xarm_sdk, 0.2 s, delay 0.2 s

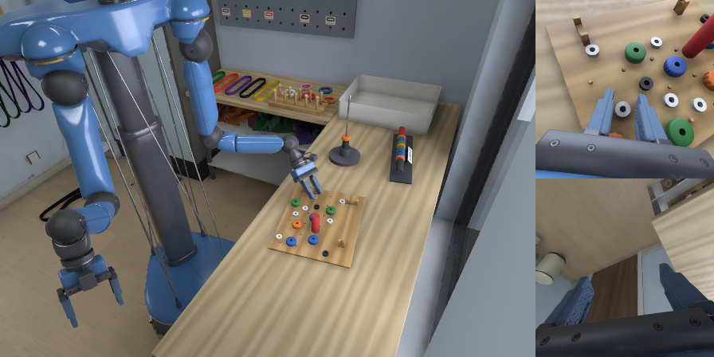R 548 -417 241, 35 -15 -93, 3 99 -15, 94. L 454 427 36, 71 -5 -70, -6 -100 0, 32. Base. Camera 1205 -366 1003, -62 47 -63, 64 77 -6
right.set_servo_cartesian([548.2, -417.1, 241.3, -171.0, 20.3, -178.4])
right.set_gripper_position(850)
left.set_servo_cartesian([454.0, 427.0, 35.9, 180.0, -45.2, -3.7])
left.set_gripper_position(286)
base.move(0.0, 0.0, 0.0)

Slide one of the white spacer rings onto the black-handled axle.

left.set_servo_cartesian([454.2, 427.0, 30.6, 180.0, -45.2, -3.7])
base.move(0.1, -0.1, 0.0)
